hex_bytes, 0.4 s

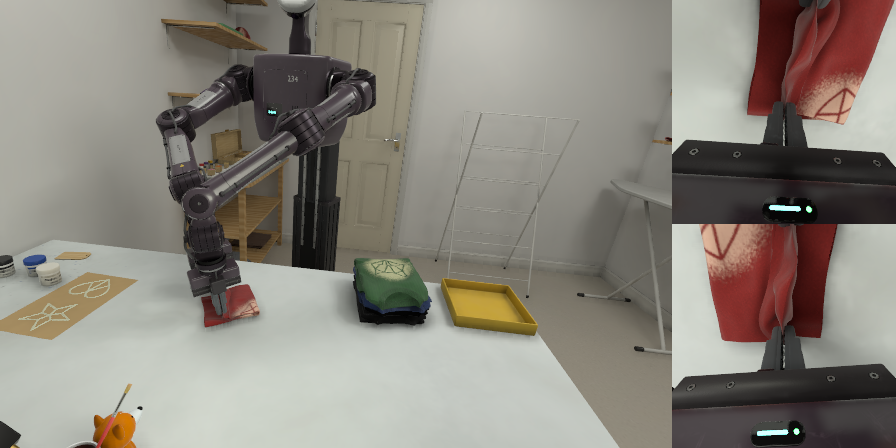R -294 511 841, 17 99 -2, -86 14 -50, 2. L -252 510 736, 7 99 14, 86 -13 50, 2. Base. Camera 548, 2 34 94, 100 -7 0

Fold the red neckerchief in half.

8017D980F7DF8137FCD167F782E818800800800D38800800800
